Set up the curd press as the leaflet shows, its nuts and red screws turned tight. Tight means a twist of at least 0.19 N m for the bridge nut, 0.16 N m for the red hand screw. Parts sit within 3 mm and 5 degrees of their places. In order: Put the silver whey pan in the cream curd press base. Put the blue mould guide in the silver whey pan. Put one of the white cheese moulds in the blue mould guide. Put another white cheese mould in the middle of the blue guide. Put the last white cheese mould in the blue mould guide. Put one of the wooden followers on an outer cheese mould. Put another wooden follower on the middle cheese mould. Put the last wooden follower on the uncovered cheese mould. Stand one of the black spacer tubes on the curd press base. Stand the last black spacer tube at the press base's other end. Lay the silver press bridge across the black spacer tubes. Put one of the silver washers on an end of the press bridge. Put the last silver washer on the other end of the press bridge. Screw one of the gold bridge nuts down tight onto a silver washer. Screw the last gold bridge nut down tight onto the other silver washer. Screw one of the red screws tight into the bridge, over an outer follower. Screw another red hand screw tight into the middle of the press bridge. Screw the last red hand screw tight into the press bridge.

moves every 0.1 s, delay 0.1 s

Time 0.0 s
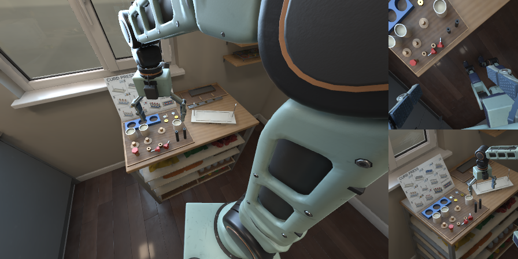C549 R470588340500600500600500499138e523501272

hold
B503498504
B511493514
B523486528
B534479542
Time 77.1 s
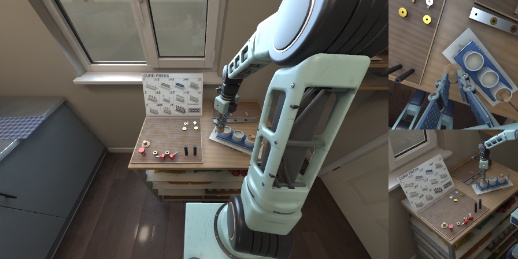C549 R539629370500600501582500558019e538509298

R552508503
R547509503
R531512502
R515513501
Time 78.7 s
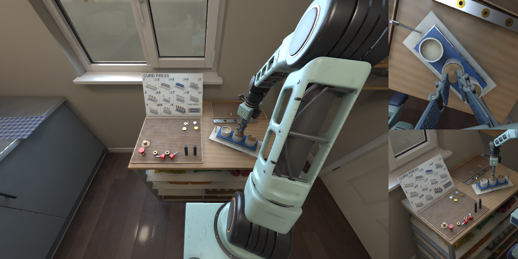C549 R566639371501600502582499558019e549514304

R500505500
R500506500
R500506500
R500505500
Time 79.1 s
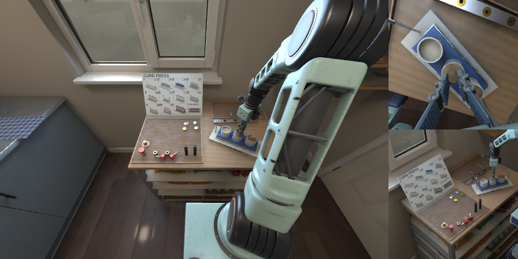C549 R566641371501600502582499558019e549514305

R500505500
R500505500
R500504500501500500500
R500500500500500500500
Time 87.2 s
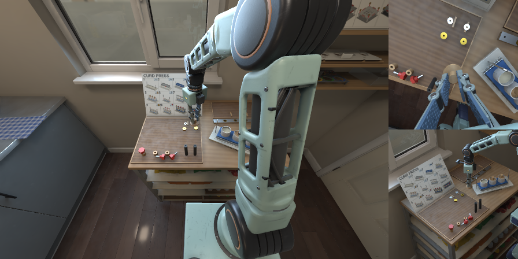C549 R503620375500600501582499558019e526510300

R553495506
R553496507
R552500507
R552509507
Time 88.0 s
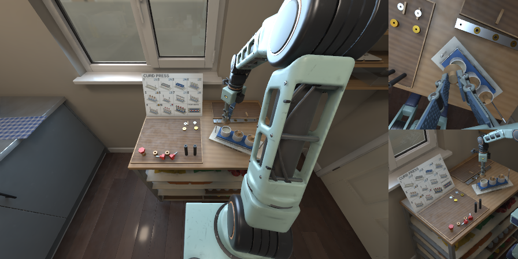C549 R546625380500600501582500558019e540512304

R502523500
R500511500
R500503500
hold
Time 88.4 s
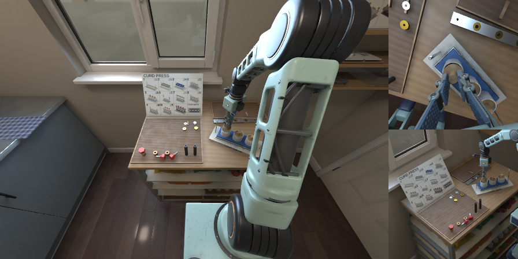C549 R549636381500600501582499558019e542515308

hold
R500500500
R500502499
R500504499
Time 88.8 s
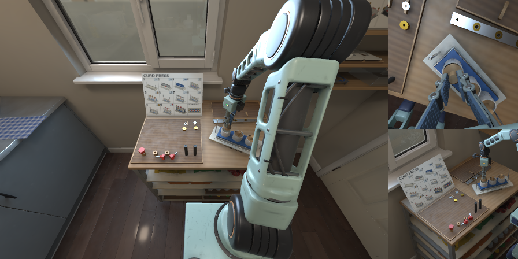C549 R549636381500600501582499558019e542515308

R500505499501500499500
R500506499
R500505499
R500505499
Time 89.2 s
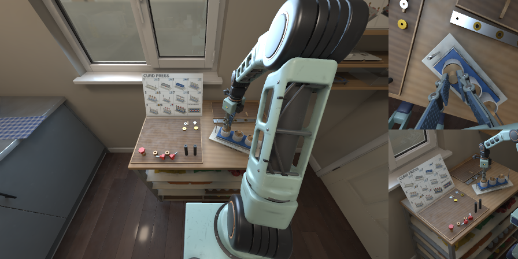C549 R549638380501600502582498558019e542515309

R500505499
R500505500
R500505500
R500506500
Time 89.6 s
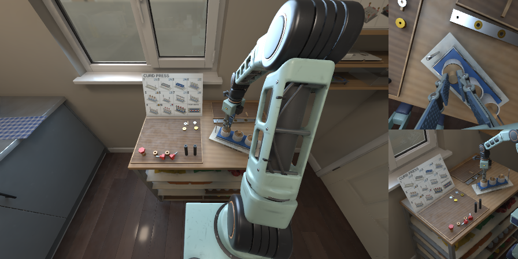C549 R549640380501600502582498558019e542516309

R500506500
R500505500
R500504500
R500504500
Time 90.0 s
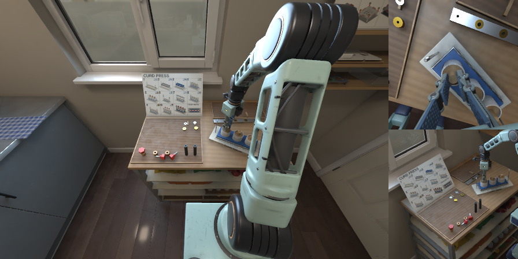C549 R549642380501600502582498558019e542517311

R500503500
hold
R500500500
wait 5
R500500500500500500513
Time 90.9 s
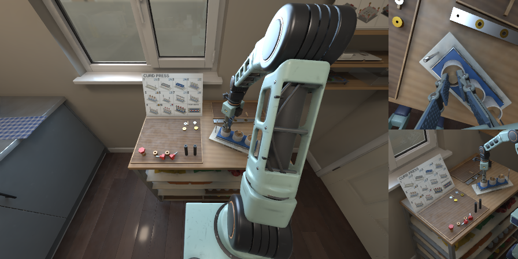C549 R549643380501600502582498558019e542517311

hold
hold
hold
hold
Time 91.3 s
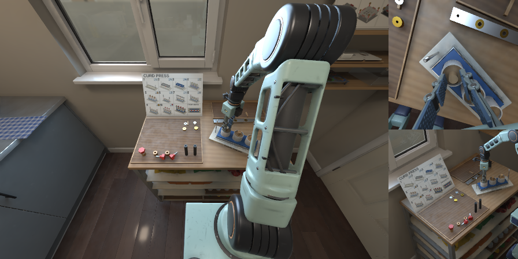C549 R549643380501600502582498558032e542517311

hold
R497488498
R492475494
R480469486
R468470478500500500508
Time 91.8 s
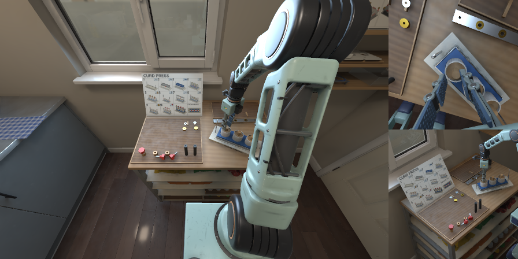C549 R546636378501600502582498558032e541515308

R460474474
R458480472499500500500
R456488470
R455495470
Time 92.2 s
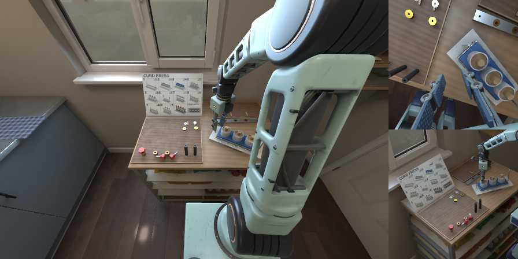C549 R529626367501600502582498558040e535507294

R455503470
R455509470
R459513473
R463516475
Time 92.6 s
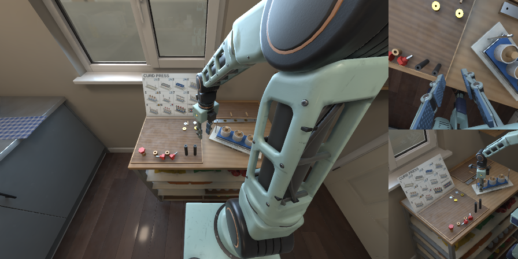C549 R510628354501600502582498558040e529504286

R476518484499500501500
R488517492
R497510498
hold
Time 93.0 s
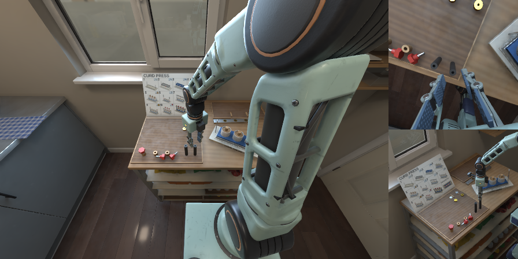C549 R501635348501600501582499558040e526505288

hold
R500500500
R500502500
R500509501
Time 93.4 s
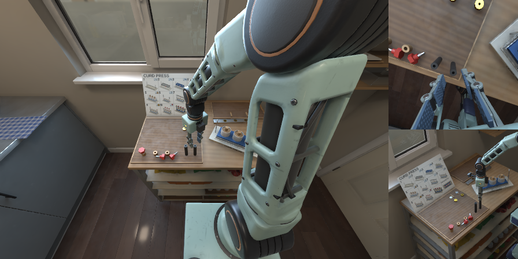C549 R500635348500600501582499558040e526505288

R500516501
R499521501
R499521501
R500518500
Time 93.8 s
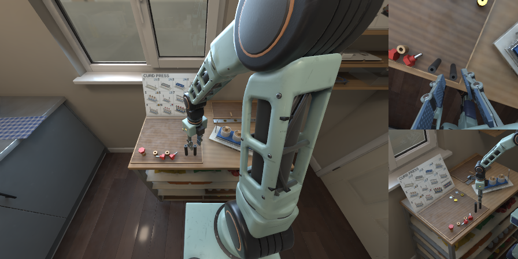C549 R500643348500600501582499558040e525507293

R500515500
R500508500
hold
hold
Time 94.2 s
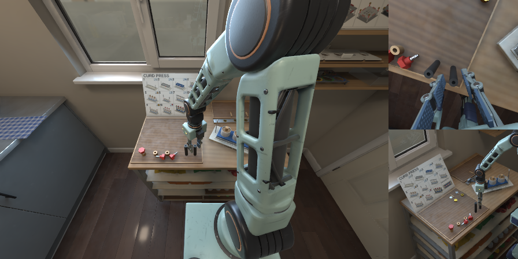C549 R500648348501600501582499558040e524509298

R500500500500500500470
hold
hold
hold
